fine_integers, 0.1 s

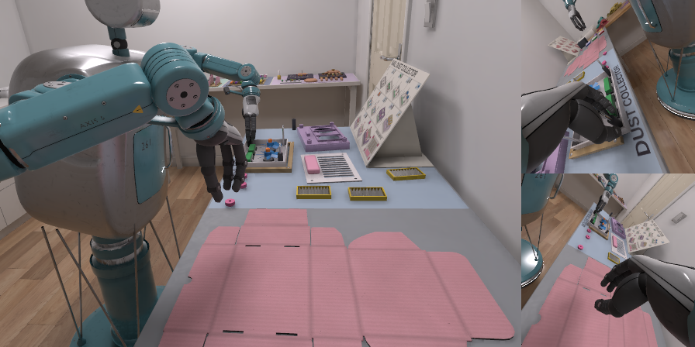R 432 -333 166, 0 0 -100, 34 94 0, 26, tips 15 26 124, 24 67 126, 6 67 125. L 371 348 50, -5 -4 -100, -27 96 -3, 27, tips 15 -25 125, 24 -68 125, 7 -67 125. Base. Camera 565 -866 418, -12 91 -39, 99 11 -6
43207,-33339,16628,-5479,-30904,-59,2603,1543,2636,12433,2417,6748,12569,627,6730,12506,37134,34792,4989,4133,-30541,563,2680,1458,-2549,12456,2367,-6757,12533,670,-6702,12493,0,0,0

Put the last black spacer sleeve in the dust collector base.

43206,-33339,16628,-5478,-30904,-59,2630,1543,2646,12433,2414,6753,12567,624,6736,12503,37185,34825,7089,4540,-30527,542,2687,1514,-2604,12457,2357,-6849,12561,669,-6811,12492,0,-9,0
